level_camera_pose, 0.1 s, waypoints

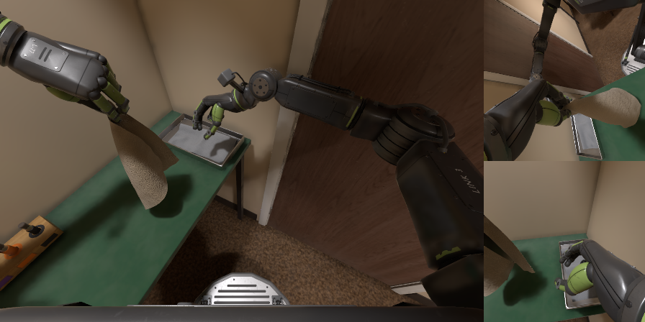R -112 385 413, -49 79 -37, -61 -1 79, 32, tips 15 23 124, 23 70 125, 6 70 125, -10 40 66, -21 39 60. L -241 234 299, 7 93 36, -98 0 19, 0, tips 15 -41 124, 25 -50 126, 6 -51 125, -10 -43 56, -22 -42 51. Base. Head 0 52. Camera 553, 0 79 62, 100 0 0
R472596353451579463439499579032t500500500i500500500m500500500r500500500l500500500 L440559325507593536402500519000t500500500i500500500m500500500r500500500l500500500 B500500500 E500500

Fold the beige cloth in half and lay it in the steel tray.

R472596353452580464439499579033 L440558325508593536402500520000t502489495i497507497m499506497 E495497
